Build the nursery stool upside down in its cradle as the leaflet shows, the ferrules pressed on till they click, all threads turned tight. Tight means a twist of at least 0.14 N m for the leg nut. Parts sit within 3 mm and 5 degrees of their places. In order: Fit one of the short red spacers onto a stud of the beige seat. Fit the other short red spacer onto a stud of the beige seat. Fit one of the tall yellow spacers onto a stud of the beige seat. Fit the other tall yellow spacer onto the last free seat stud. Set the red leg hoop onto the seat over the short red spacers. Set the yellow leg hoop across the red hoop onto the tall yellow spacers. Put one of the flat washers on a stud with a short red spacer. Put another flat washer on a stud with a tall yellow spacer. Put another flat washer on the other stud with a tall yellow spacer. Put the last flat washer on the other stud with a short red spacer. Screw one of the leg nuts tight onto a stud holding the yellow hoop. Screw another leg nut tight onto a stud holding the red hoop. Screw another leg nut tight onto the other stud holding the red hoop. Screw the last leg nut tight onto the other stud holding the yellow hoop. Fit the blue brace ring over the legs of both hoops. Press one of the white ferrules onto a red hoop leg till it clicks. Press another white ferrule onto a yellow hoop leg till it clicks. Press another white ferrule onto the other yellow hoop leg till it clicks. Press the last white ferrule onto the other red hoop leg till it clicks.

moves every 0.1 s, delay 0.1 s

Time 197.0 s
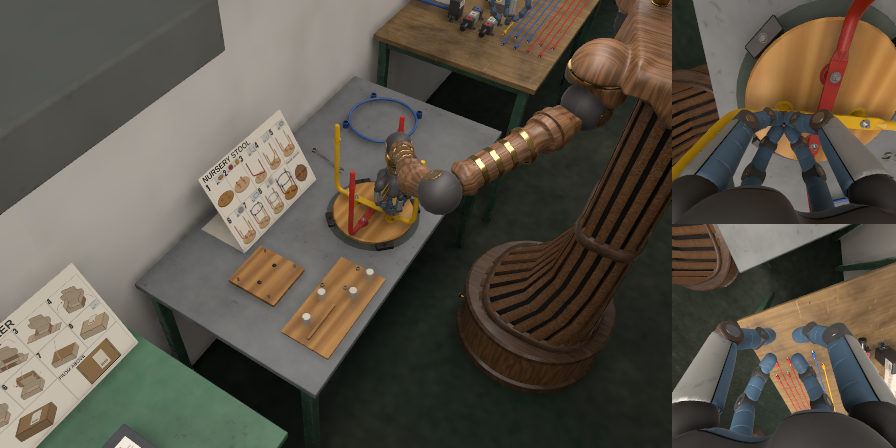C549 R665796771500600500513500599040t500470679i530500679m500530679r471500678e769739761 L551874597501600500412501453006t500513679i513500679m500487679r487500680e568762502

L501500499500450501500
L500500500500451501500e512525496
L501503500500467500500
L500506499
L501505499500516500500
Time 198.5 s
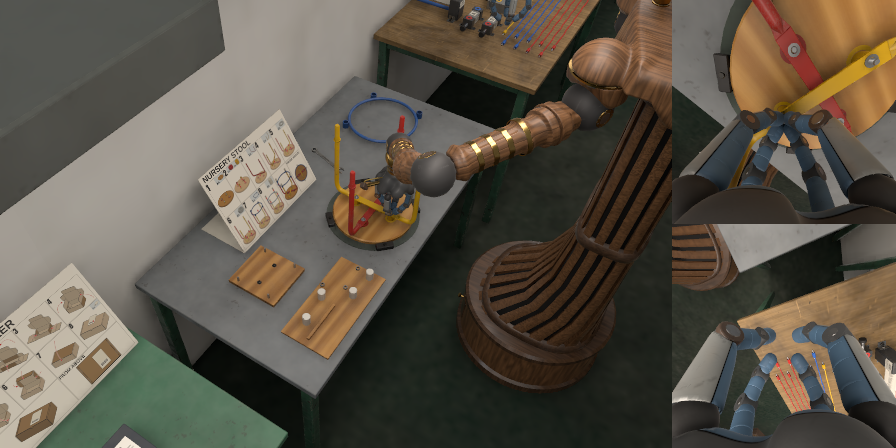C549 R666796771500600500513500599040t500470679i530500679m500530679r471500678e768739762 L551875597500600499414500552007t500513679i513500679m500487680r487500679e562749509

L500499499500531500500i499501499m501503497r502500499
L500496499500509500500t500498499i498502500r503499499
L501496498500484500500t500497499i497502500m502505498r504499499
L501498498500463500500t500498500i498500500m501503500
L501499499500468500500t500499500i499500500m500501501r501500500
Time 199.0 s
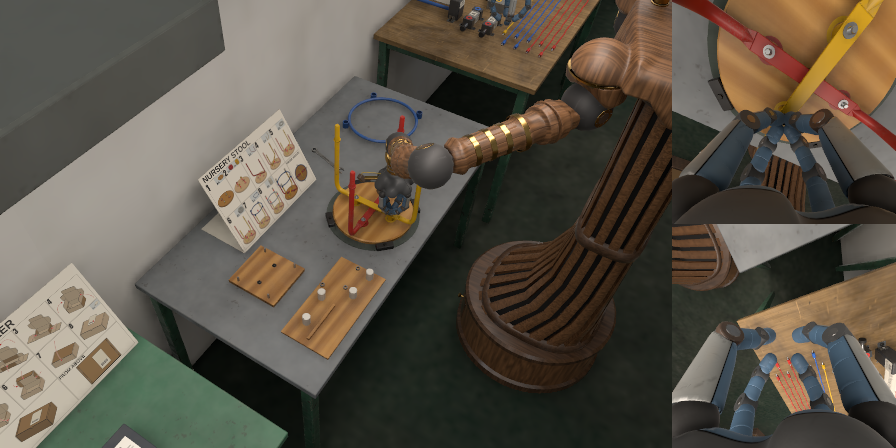C549 R665796771500600500513500599040t500470679i530500679m500530679r471500678e769739762 L551874597500600499424501565005t500512679i513501679m501488678r488500679e560745511

L500499499500486500500m499500501
Li499500499r500500499
L500500500r501500500
Lr501500500
Lr501500500
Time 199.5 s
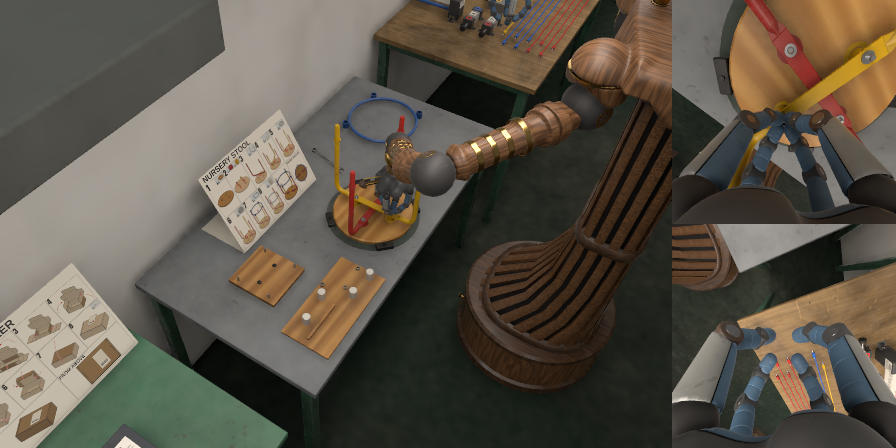C549 R665796771500600500513500599040t500470679i530500679m500530679r471500678e769739761 L551874597500600500412501547006t500513679i513500679m500487679r487500679e562748509

L501499499500494500500
L501499499500475500500e503509496
L501500499500458500500
L501500499500452500500
L500500499500452501500
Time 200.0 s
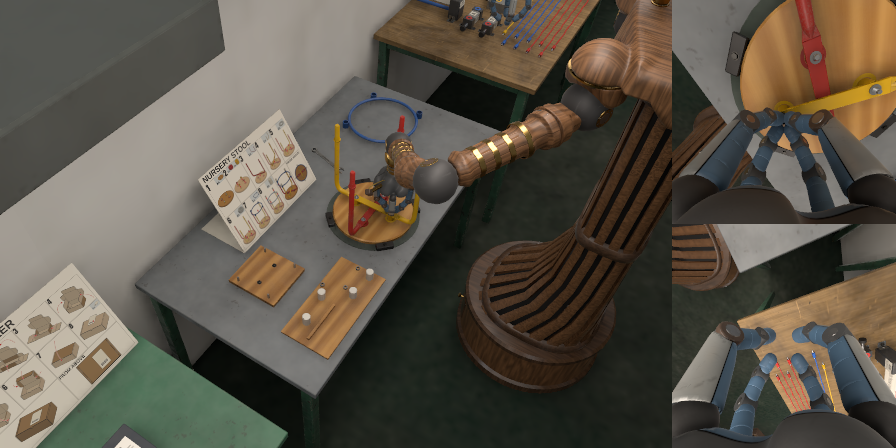C549 R665796771500600500513500599040t500470679i530500679m500530679r471500678e769739762 L551874597501600500400501504006t500513679i513500679m500487679r487500680e563752507

L500500499500452501500e509522493
L501500500500451500500
L501500500500450500500
L501500499500450500500
L500502499500461500500e509520498
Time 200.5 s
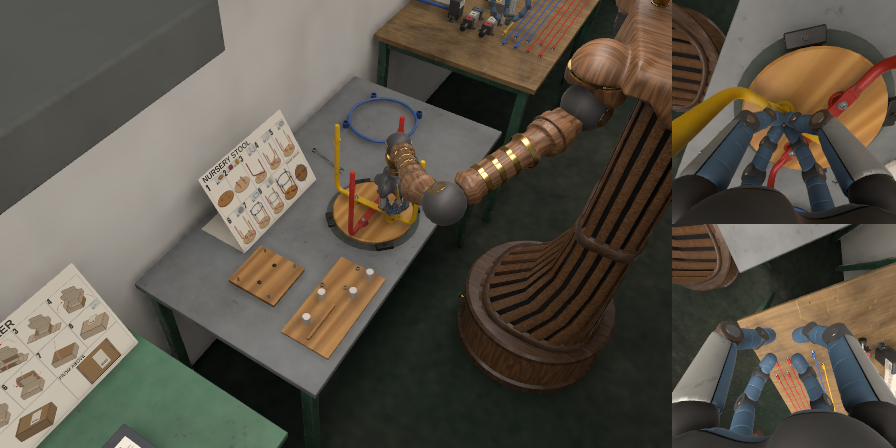C549 R665796771500600500513500599040t500470679i530500679m500530679r471500678e769739762 L551874597500600500439500421006t500513679i513500679m500487679r487500680e570766501

L500506499500482500500
L500506500500508500500
L501504499500533501500i499500500r501500499
L500503499500547501500i498499499m500502499
L500503499500551500500i497500499m500503498r502500498
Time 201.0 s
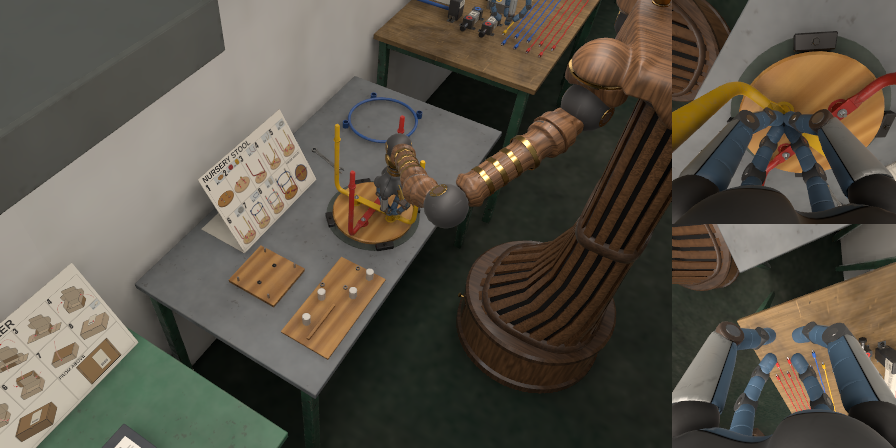C549 R666796771500600500513500599040t500470679i530500679m500530679r471500678e768739762 L551875597500600500434500425006t500513679i513500679m500487679r487500679e571768501

L500503499500551500500t500498499i496500499m501504498r503499498e485474514
L500503499500551500500i495501499m501504498r504499498
L501503499500550500500i495502498m502505498r505499498
L500503499500550500500
L500503499500550500500
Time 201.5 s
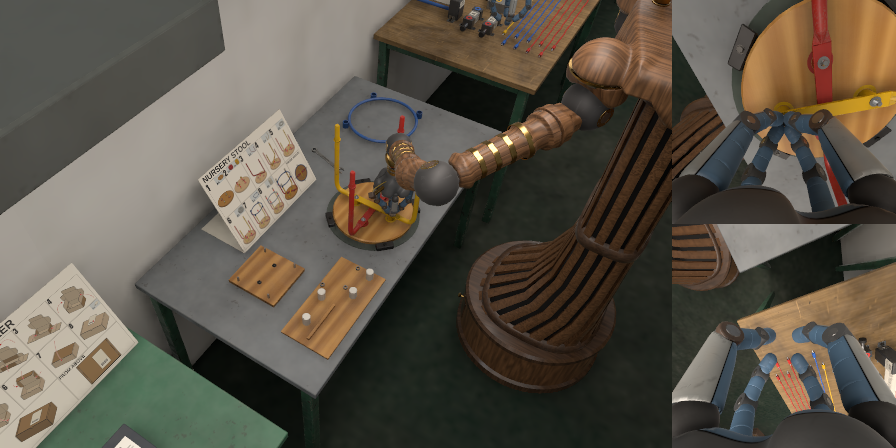C549 R666796771500600500513500599040t500470679i530500679m500530679r471500678e768739762 L551875597500600500401500510005t500512679i512499680m499487679r487500679e564754507

L500503499500550500500
L500503499500550500500e491481514
L500501498501537499500
L500497498501517499500
L501497499500492500500t500499500i500500499m500499500r501500500
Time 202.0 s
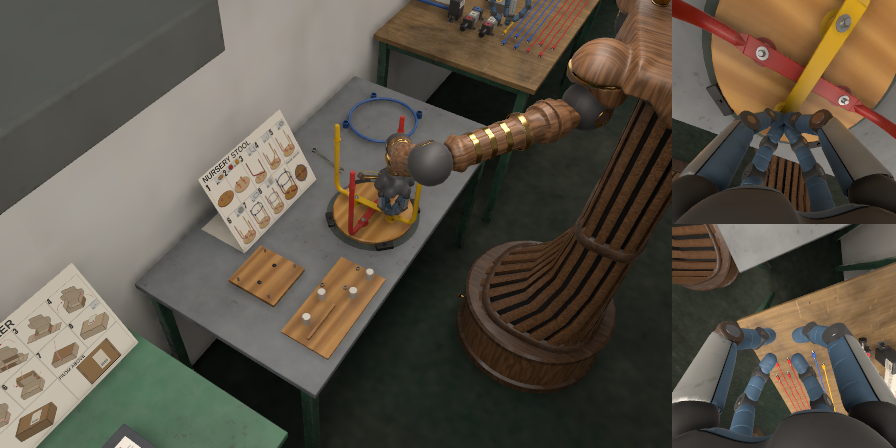C549 R665796771500600500513500599040t500470679i530500679m500530679r471500678e768739762 L551875597500600500438500578004t500512679i512500679m500488679r487500679e559744513

L501498499500467500500t500499500m500499500e503509495
L501499499500454500500t500499500
L500499499500452501500i499500500r501500500
L501500499500452500500
L501500499500451500500
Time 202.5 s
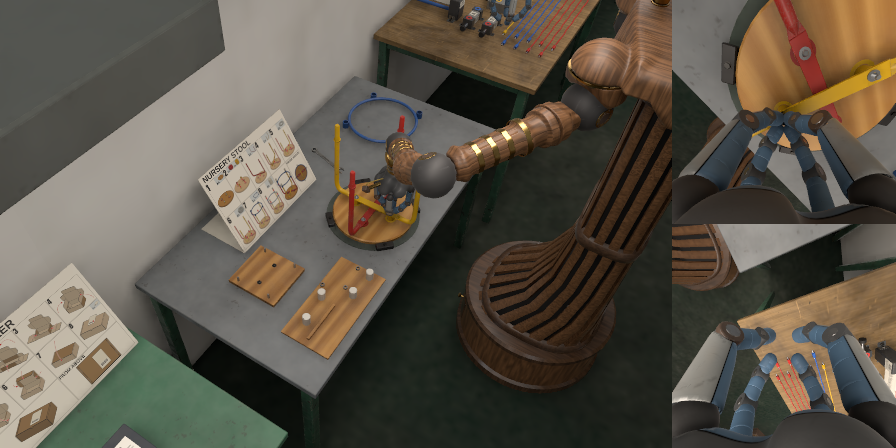C549 R665796771500600500513500599040t500470679i530500679m500530679r471500678e769739761 L551874597500600500402500520006t500512680i513500679m500487679r487500680e562749508

L500500499500451500500t500500499
L500500499500451500500e509522493
L501500500500451500500
L501500500499452501500
L501500500499452500500t500499500
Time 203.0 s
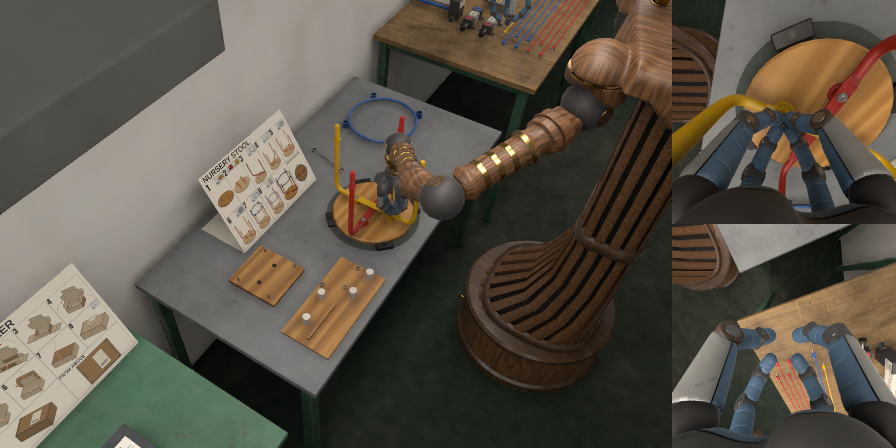C549 R665796771500600500513500599040t500470679i530500679m500530679r471500678e769739761 L551874597501600500427501432007t500513679i513500679m500487679r487500680e568762502

L500502499500464500500
L501506499500485500500
L501505500500511501500e495495505
L500504499500535501500m500501500r501500498e487480509
L500504499500548500500i497500498m499502500r502500498
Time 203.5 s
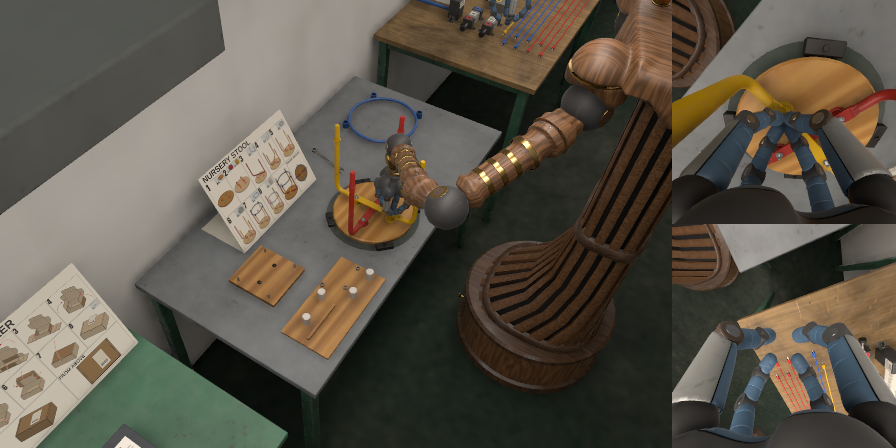C549 R666795771500600500513500599040t500470679i530500679m500530679r471500678e769739762 L551875597500600500447500415006t500513679i513500680m500487679r487500680e571769501

L500503499500551499500t500498499m500503500r503499497
L500503499500551500500t500497498i495501497m500504499r504499498
L500503499500550500500i494501497
L500503499500550500500t500497498i494502497m501505498r505499499e488477514
L500503499500550500500
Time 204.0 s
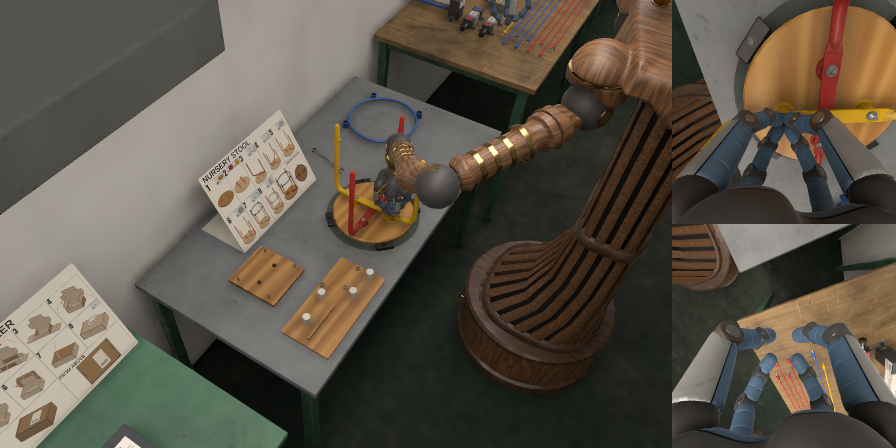C549 R665796771500600500513500599040t500470679i530500679m500530679r471500678e768739762 L551875597500600499400500493006t500513679i513500679m499487680r487500678e564756506

L500503499500550500500
L500503498501550500500
L500503498501550500500t500500501i500499501m501502498r500500499e491480516
L500501498500536500500m502502497
L500497498i500498501m502501498
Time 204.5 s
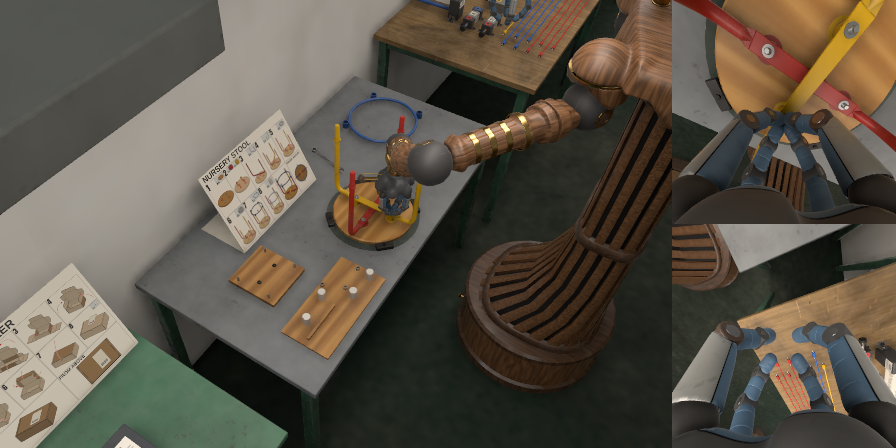C549 R666796771500600500513500599040t500470679i530500679m500530679r471500678e768739762 L551875597500600500434500575006t500513679i513500679m499487680r487500679e559743513

L500496498500488500500t500499500i499499501m503503497
L500498499500465500500t500499499i498499500m501502499r502500500
L501499499500454500500i498500499m500501500r501500500
L501500499500452500500i499500498m499500501
L500500499500451500500
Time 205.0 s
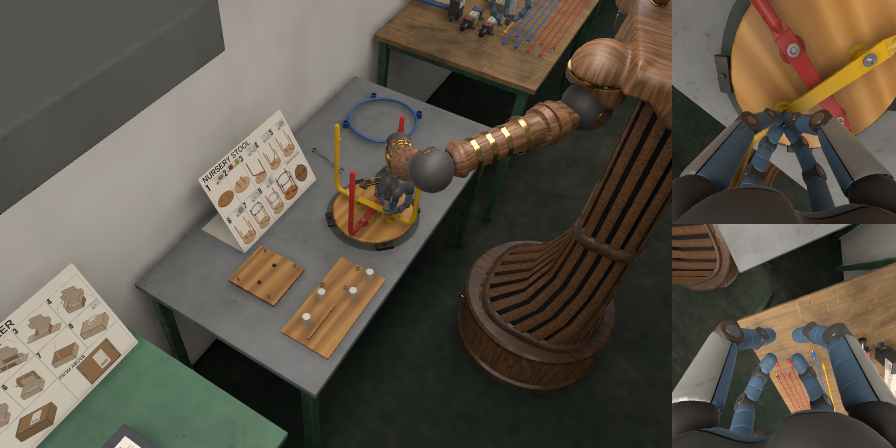C549 R665796771500600500513500599040t500470679i530500679m500530679r471500678e769739762 L551874597500600499407500536006t500513679i513500680m501488678r487500679e561746510

L500500499500451500500i499500499e508520491
L501500499500452500500
L501500500500452501500
L501500500500451501500
L501499499500451500500e510523494
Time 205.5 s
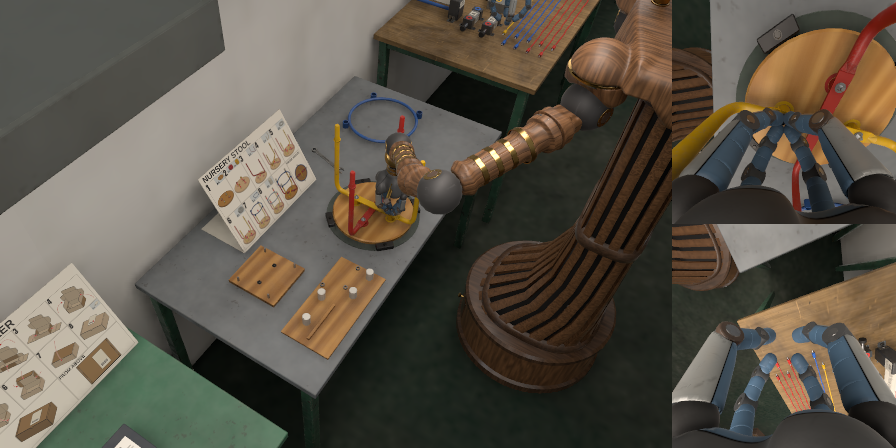C549 R665796771500600500513500599040t500470679i530500679m500530679r471500678e769739761 L551874597500600500416500445006t500513679i513500680m500487679r487500679e566759504

L501500499500452500500
L500503499500466500500
L500506500
L500505500500514500500
L501504499500537500500i498500499m500502500
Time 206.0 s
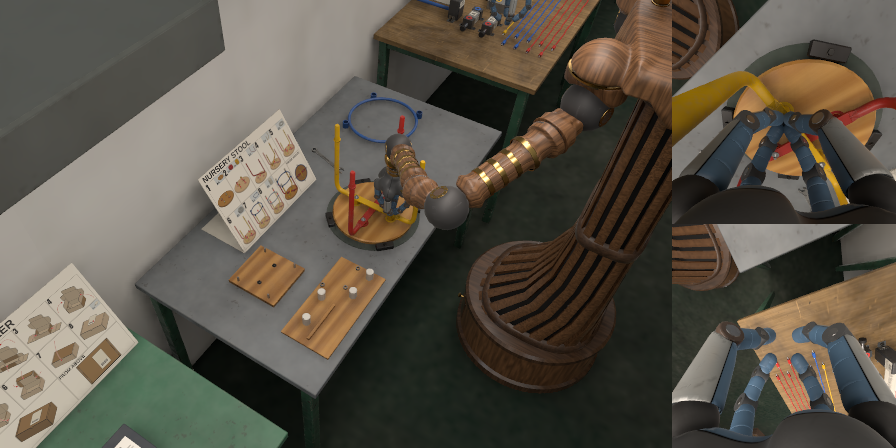C549 R665795771500600500513500599040t500470679i530500679m500530679r471500678e769739762 L551875597501600501458501409006t500513679i513500680m500487679r487500679e571769500

L501504499500549500500i497501498r502500500e485475512
L500503499500551500500i496501498m501503500r503500499e485474513
L500503499500550500500t500498499i496502498m502504499r504500499
L501503499500550500500t500497499i495502498m502505498r504499498
L500503498500551500500i494502497r505499497e488478515
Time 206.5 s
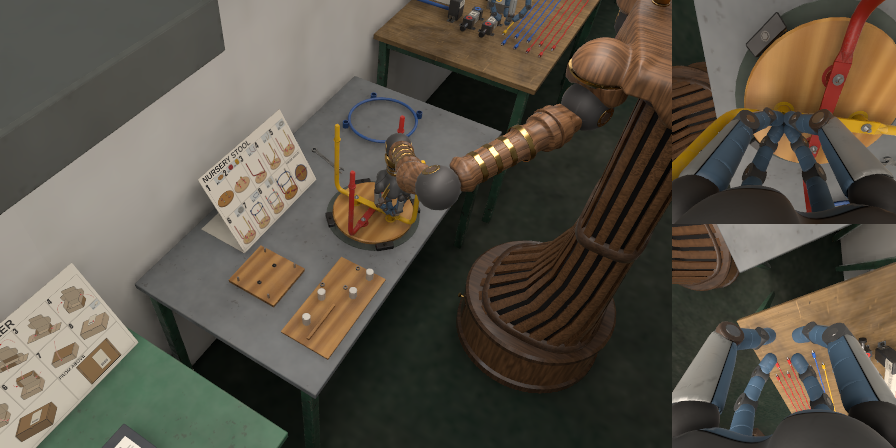C549 R665796771500600500513500599040t500470679i530500679m500530679r471500678e768739762 L551875597501600500403500476006t500513679i513500679m500487680r487500680e565757505

L500503498500550500500
L500504498501550500500
L500504498501550500500e491480515
L500503498500549500500e491482517
L500500498500533500500t500499499i501498501m500501498r499500500
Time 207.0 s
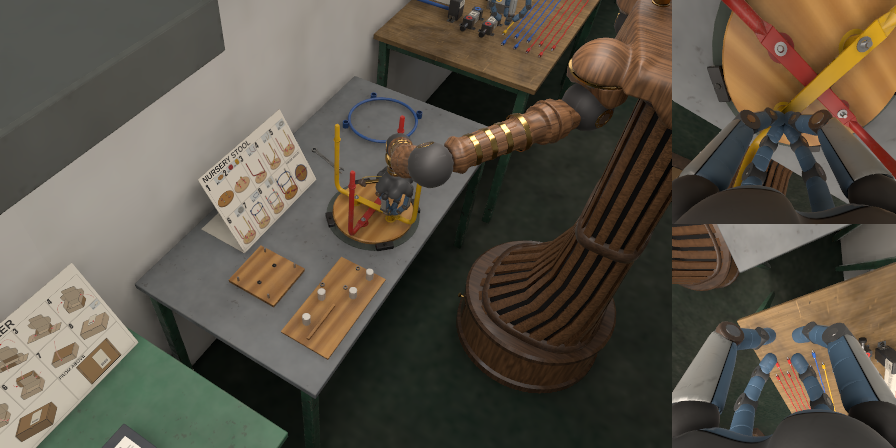C549 R666796771500600500513500599040t500470679i530500679m500530679r471500678e768739762 L551875597500600500424500565006t500513679i512501678m500487680r488500679e560744512

L500497499i501497501
L500497499500486500500t500499498i502497501m500502497
L500498498500464500500t500499499i500499500m500501499r501500500
L501499498500467500500i499501500m500501500e504512493
L501499499500485500500t500500501i499501499
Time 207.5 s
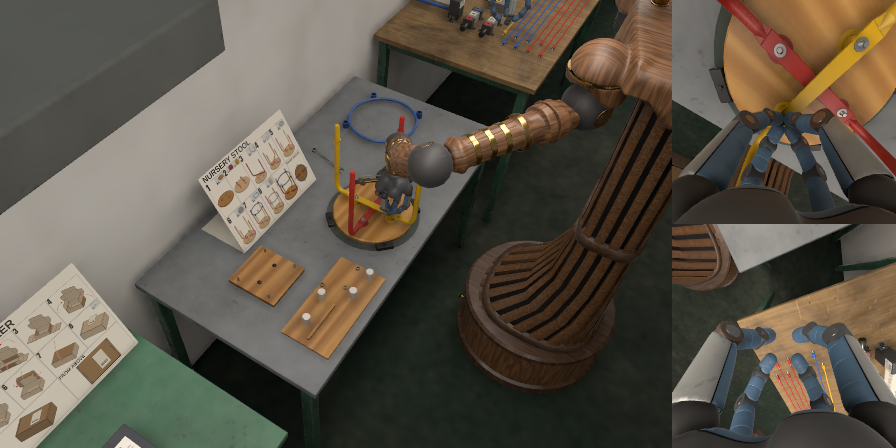C549 R665796771500600500513500599040t500470679i530500679m500530679r471500678e769739762 L551874597500600500416501554006t500513678i514499680m500487678r487500679e560744512

Lm500501501
L500500500
L501500500500500500500
L501500499
L501499499500495500500
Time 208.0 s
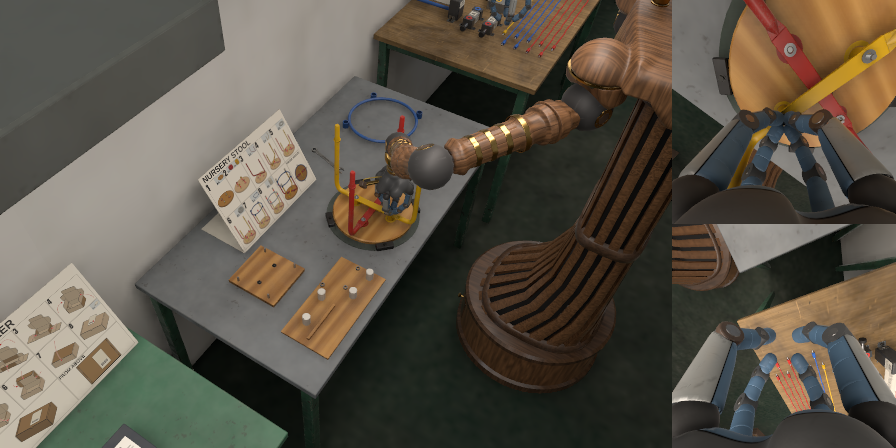C549 R665796771500600500513500599040t500470679i530500679m500530679r471500678e769739761 L551874597501600499412501548006t500513679i513500679m500487680r487500679e560745511

L500499499500477501500
L500500499500460501500
L501501499500452500500i499500500e508522490
L501500499500451500500
L501500499500451500500
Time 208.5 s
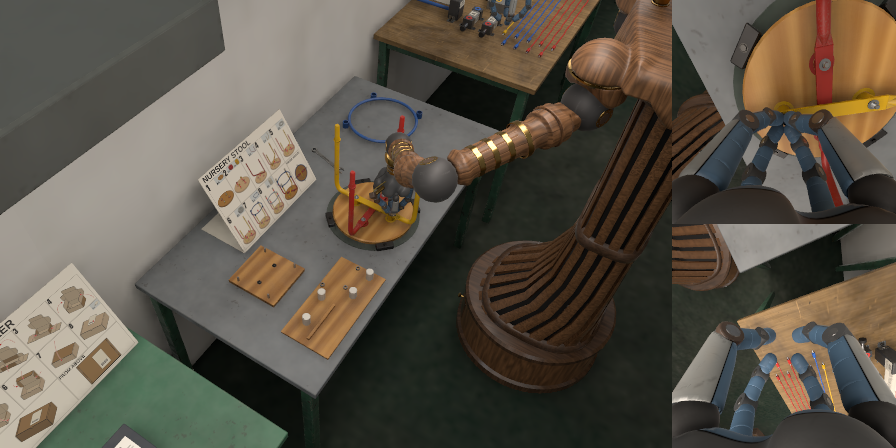C549 R665796771500600500513500599040t500470679i530500679m500530679r471500678e769739761 L551874597500600500401500487006t500513679i513500679m500487680r487500679e563752507

L501500499500451500500e509521492
L500500500500452500500
L500500500500452501500
L501501499500459501500
L501504499500478500500
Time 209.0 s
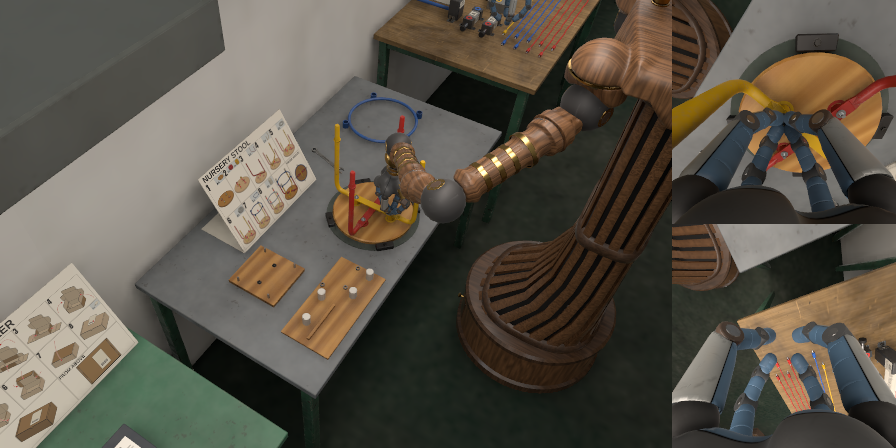C549 R665796771500600500513500599040t500470679i530500679m500530679r471500678e769739761 L551874597500600500456500410006t500513679i513500680m500487680r487500679e570767501

L501506500500502500500
L500504499500529500500m500501499
L500503499500546500500t500498499i498500499m500501498r502500499e485475512
L500504499500550500500t500497498i497501498m501503497r503500498
L500503499500551500500t500496498i496502498r504499498
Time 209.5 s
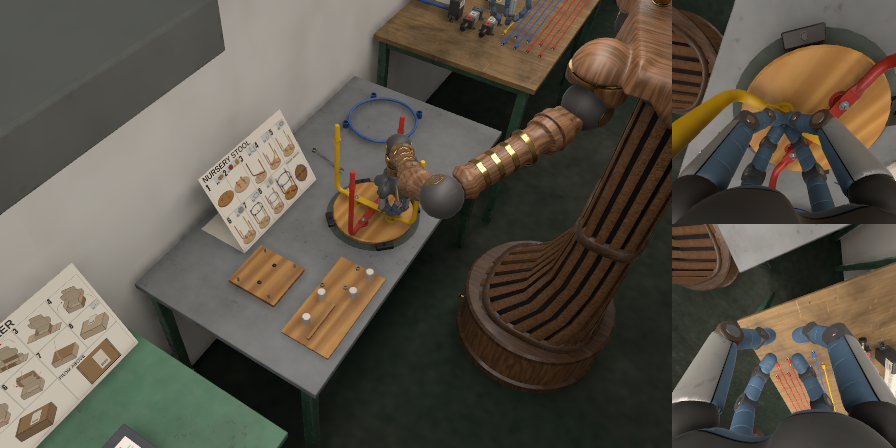C549 R666796771500600500513500599040t500470679i530500679m500530679r471500678e768739762 L551875597500600500423500436007t500513679i513499679m500487679r487500679e568762503

L501503499500551500500t500496497i495502497m502505498r504499498
L501503499500550500500i494503497m502506499
L501502498500550500500e489478515
L500503498500550500500
L500503499500550500500
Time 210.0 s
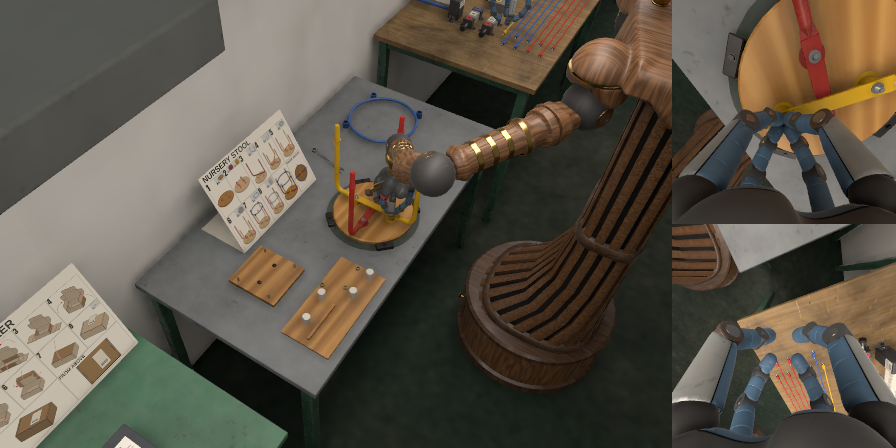C549 R666796771500600500513500599040t500470679i530500679m500530679r471500678e768739762 L551875597500600499403500526005t500512678i512501679m500487679r487500679e561749509

L500503499500550499500t500500502i500498501m499501499r501501500
L500501498500541499500i501497501m499501498
L500498499501521500500t500500503i501497501m498502498e496488508
L500497498501496500500t500500501i499498500m500504497r503501498
L501497498500472500500t500499499i499500500m500504498r505500498
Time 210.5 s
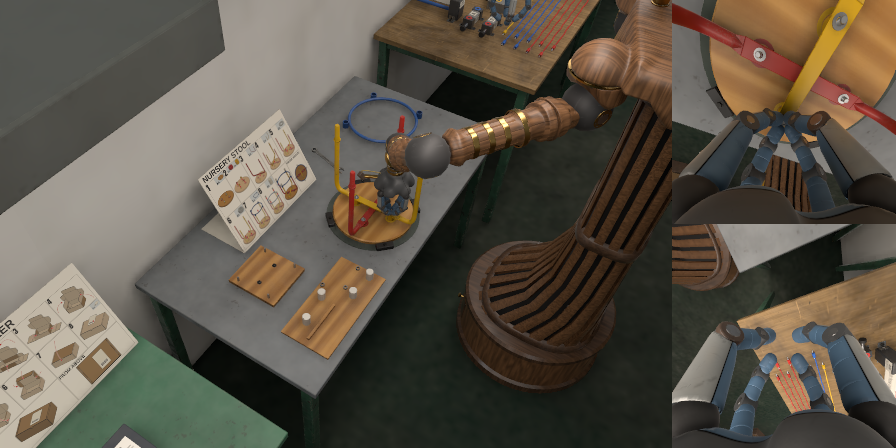C549 R665796771500600500513500599040t500470679i530500679m500530679r471500678e768739762 L551875597500600500437500578006t500513681i513499680m499487679r486500680e558740515

L501498499500456500500t500499496i499501499m501502499r502500499
L501500499500451500500t500499498m501501501
L500500499500451500500i499501499m501500501r500499500
L500500499500452500500t500499500e507520492
L501500500500452500500
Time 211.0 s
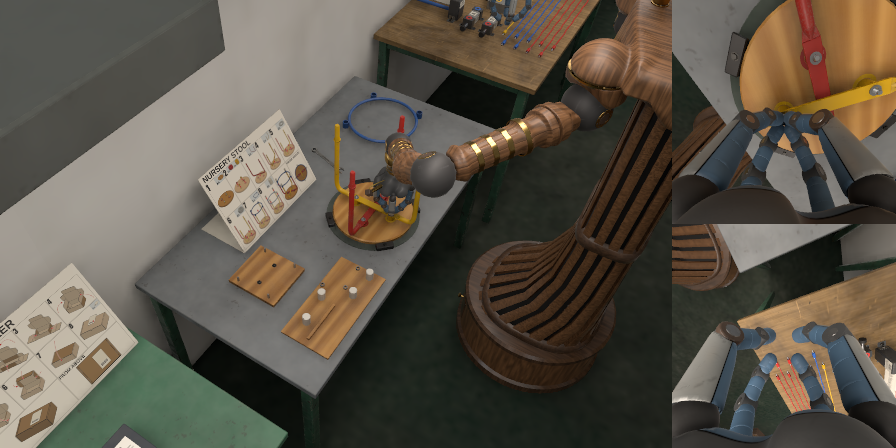C549 R665796771500600500513500599040t500470679i530500679m500530679r471500678e769739761 L551874597501600500400501504006t500513679i513500679m500487679r487500679e562749509

L501500500500451501500
L500500499500451501500
L501500499500451500500e510523492
L501500499500451500500
L501501500500461500500
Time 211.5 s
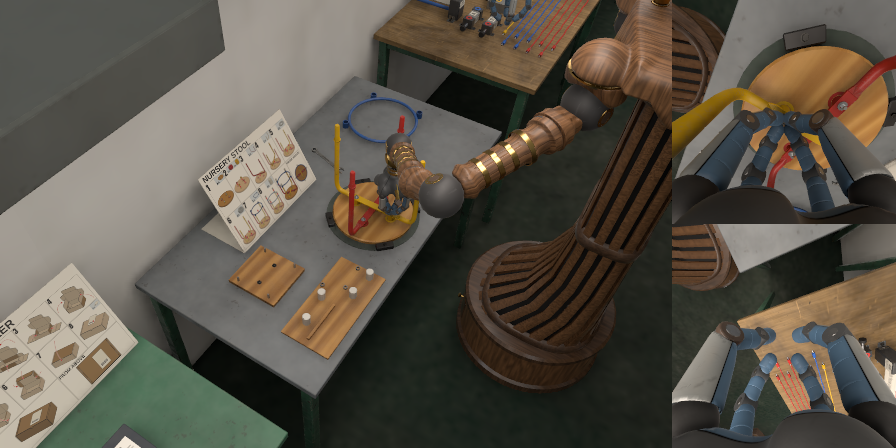C549 R665796771500600500513500599040t500470679i530500679m500530679r471500678e769739762 L551874597500600500438501421006t500513679i513500679m500487679r487500679e567761503

L500505499500481500500
L500506499500505500500
L501504499499529500500e489485510
L500504499500545500500i498501499m499502499r502500499e486477512
L500503499500550500500t500498499i497501499r503499498e487477512
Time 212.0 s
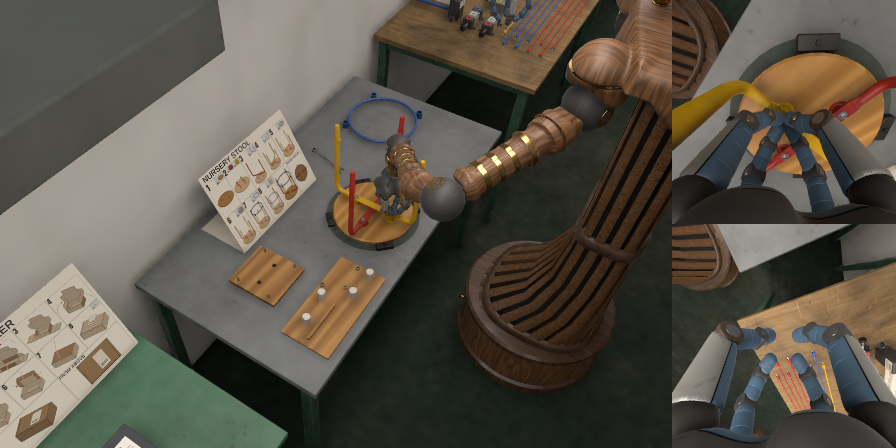C549 R666796771500600500513500599040t500470679i530500679m500530679r471500678e768739762 L551875597500600500437500423006t500513679i513499679m500487679r487501680e568764502

L500503499500550500500i496502498m500503499
L500503499500550500500t500497498i495502498r504498497
L501503499500551500500t500496498i494503498m500504498e488478516
L500503499500551500500
L500503499500550500500
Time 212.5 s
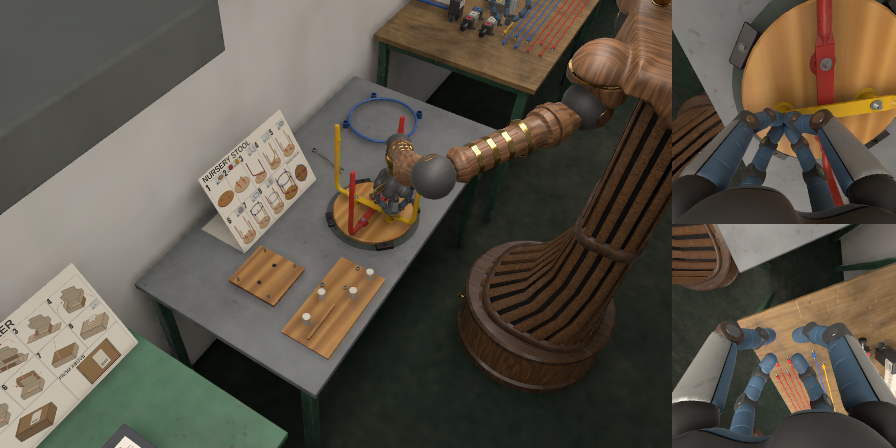C549 R665796771500600500513500599040t500470679i530500679m500530679r471500678e768739762 L551875597500600499400500507005t500512679i513500679m500487679r487500678e562751509

L500503499501550500500
L501503499501550500500e492481515
L501502499500540500500
L500498499500521500500
L501496499500497499500
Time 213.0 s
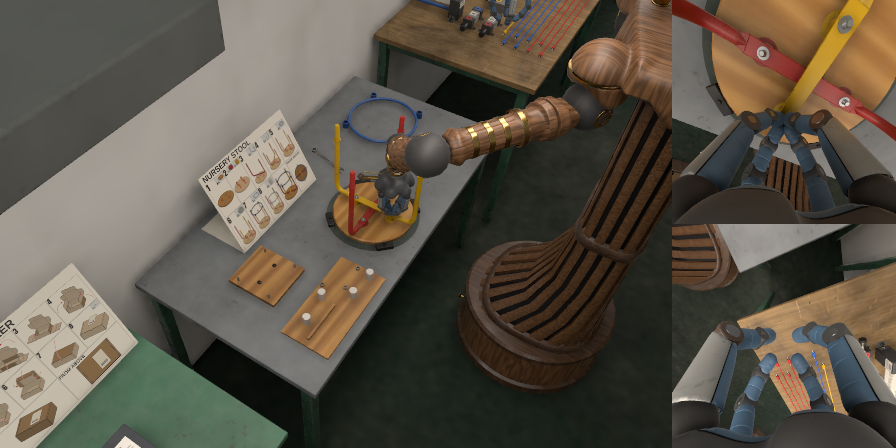C549 R665796771500600500513500599040t500470679i530500679m500530679r471500678e768739762 L551875597500600499437500578005t500512679i512500679m499487679r487499678e558740516

L501497499500472500500t500501500i501499499m501500500r500501501
L500499498500456500500
L501500498501452500500
L501500499500451500500i499500500e507520489
L500500500500451500500
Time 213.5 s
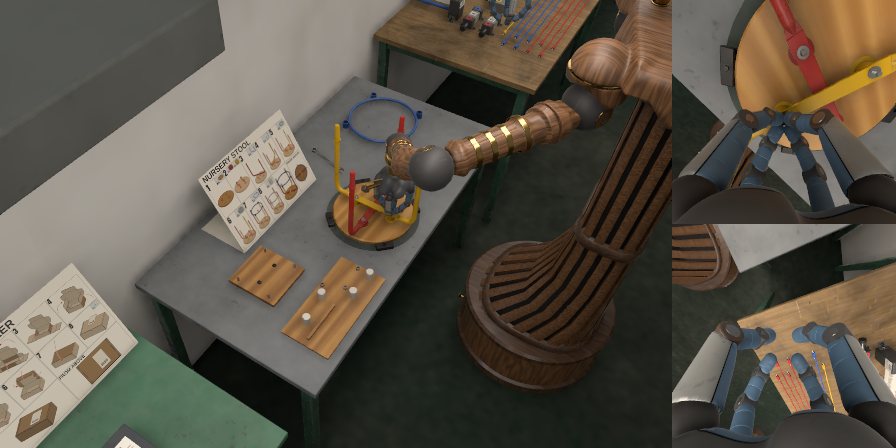C549 R665795771500600500513500599040t500470679i530500679m500530679r471500678e769739761 L551874597501600500403501523006t500513679i513500679m500487679r487500679e560746510

L500500500500451501500
L501500499500451501500e508521492
L501500499500452500500
L501500499500452500500
L500500500500451500500
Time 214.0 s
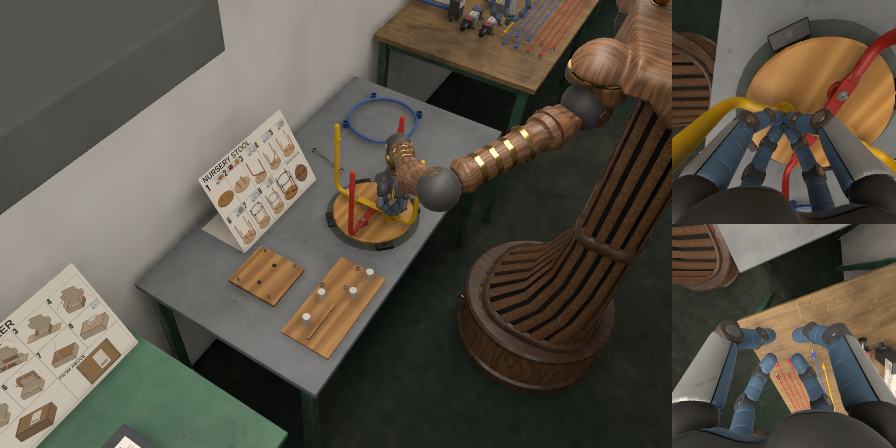C549 R665796771500600500513500599040t500470679i530500679m500530679r471500678e769739762 L551874597500600500424500435006t500513679i513500680m500487679r487500679e566757504

L500501500500461500500e507519498
L501505499500481500500
L501506499500505500500
L500504499500529500500t500499500
L500503499500545500500i497500499m500502499r502499499
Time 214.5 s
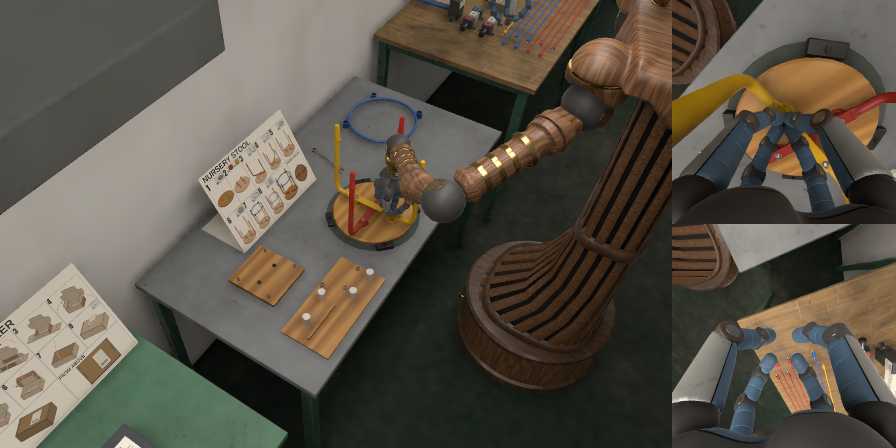C549 R666796771500600500513500599040t500470679i530500679m500530679r471500678e769739762 L551875597501600500451501413007t500513679i513500680m500487679r487501679e569764502

L500503499500550500500t500498500i496500498r503499499e486477515
L500503499500550500500t500497500i495501497m500503499r504498498
L500503499500550500500i494501497m500504499r505498498
L501503499500550500500t500497499i494502496m501505499r505499497e490480513
L501503499501550500500
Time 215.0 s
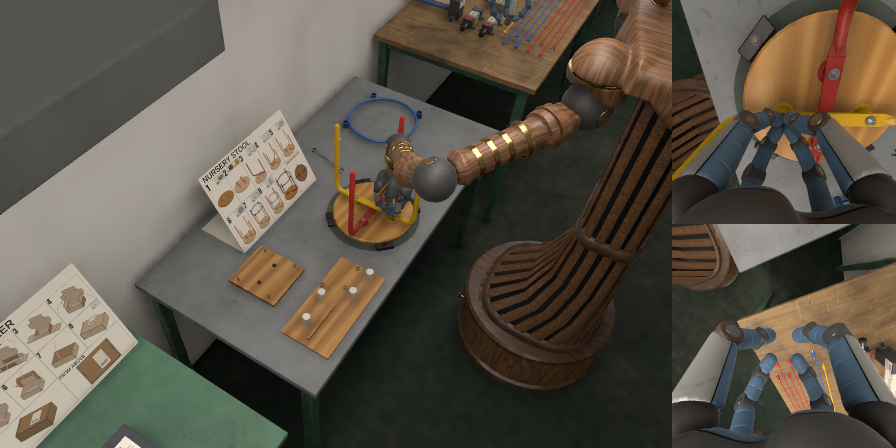C549 R665796771500600500513500599040t500470679i530500679m500530679r471500678e768739762 L551875597500600499401500488006t500512680i513499679m500487680r487499679e563752508

L501504498501550500500e491481515
L501504498500550500500
L500504498500550500500t500500499i500500501m500501499r500501501
L500502498500541500500t500501498i501500502m500501497
L500498498500521500500t500501497i499499502m501500498r500501501
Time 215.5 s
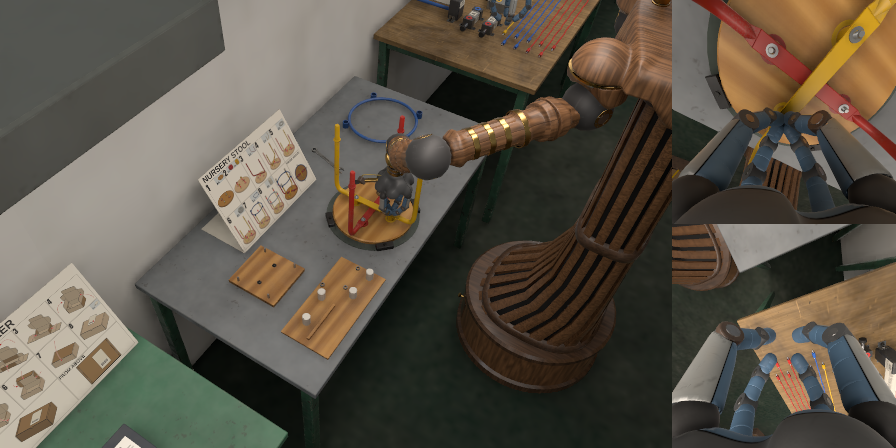C549 R666796771500600500513500599040t500470679i530500679m500530679r471500678e768739762 L551875597500600500431500572007t500513680i513500679m499487680r487500679e558741515

L500496499500497500500m502502497
L501497499500472500500t500499500m501502499r503499499
L501499499500462500500i499500499m500501500r503499498e504514492
L501500499500477500500t500499501m500500501r501499499
L500500499500493500500t500499501
